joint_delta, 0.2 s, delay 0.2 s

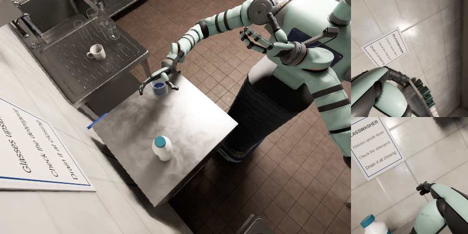R joints 17 51 -5 107 53 -32 97, 558 -290 1275, 56 81 -18, 83 -55 11, 81, tips 13 -31 89, 18 110 90, 3 110 91. L joints 84 34 -54 132 15 -68 -156, 317 -126 1542, -7 -93 36, -99 4 -10, 81, tips 13 10 103, 18 -89 104, 3 -90 105. Torso joints 443. Camera 738 35 1891, -23 -31 -92, -73 68 -4

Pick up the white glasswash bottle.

R578298487355408493447500t500500500i500500500m500500500 L486645460414178788573500t500500500i500500500m500500500 T497
